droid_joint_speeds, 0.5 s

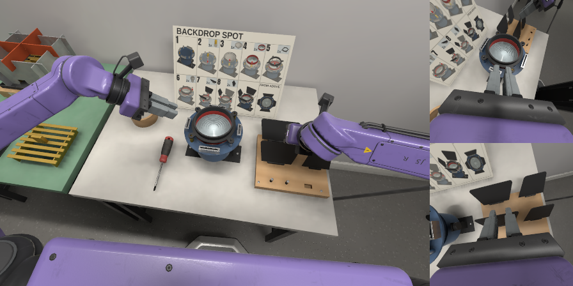R joints 98 66 74 138 25 91 58, 457 -203 919, 54 -5 -84, -11 -99 -1, 20. L joints 59 74 124 122 96 66 -59, 460 149 999, 17 -74 -64, -98 -20 -3, 12. Torso joints 716. Base. Head 4 59. Camera 118 6 1416, 51 4 -86, 8 -100 0

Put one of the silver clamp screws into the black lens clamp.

[-0.10, -0.10, 0.03, -0.09, 0.25, 0.25, 0.37, 0.79, -0.04, 1.01, -0.33, 0.39, 0.72, -0.60, -0.31, 0.87, 0.000, 0.000, 0.000, 0.000, 0.00, 0.00]
